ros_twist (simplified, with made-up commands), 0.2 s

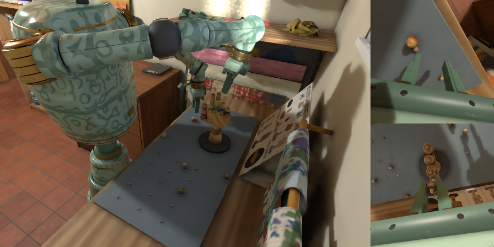R 507 58 279, -19 6 -98, 30 95 0, 17. L 376 251 63, 0 1 -100, -38 92 1, 41. Base. Camera 483 -671 617, -14 81 -58, 98 19 4

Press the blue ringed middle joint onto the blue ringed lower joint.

right_twist: {linear: {x: -0.002, y: 0.003, z: -0.032}, angular: {x: 0.00, y: 0.00, z: 0.00}}
right_gripper: {position: 0.001}
left_twist: {linear: {x: 0.000, y: 0.000, z: 0.000}, angular: {x: 0.00, y: 0.00, z: 0.00}}
left_gripper: {position: 0.041}
cmd_vel: {linear: {x: 0.000, y: 0.000}, angular: {z: 0.00}}
